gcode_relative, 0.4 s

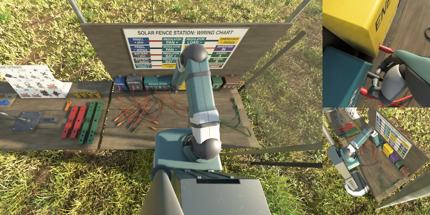R 593 110 68, 43 62 -66, 0 -73 -69, 2, tips 16 35 105, 18 59 108, 7 45 63. Base. Head 0 64. Camera 2 173 896, 44 0 -90, 0 -100 0

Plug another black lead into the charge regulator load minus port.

G91 G1 X-10.0 Y-9.1 Z15.0 A0.0 B0.0 C-1.1 S21.5
M100 (thumb) -0.9 -12.3 1.5
M100 (index) -1.3 14.6 -0.5
M100 (middle) 0.0 -1.7 7.3
M100 (base) 0.3 0.0 0.0
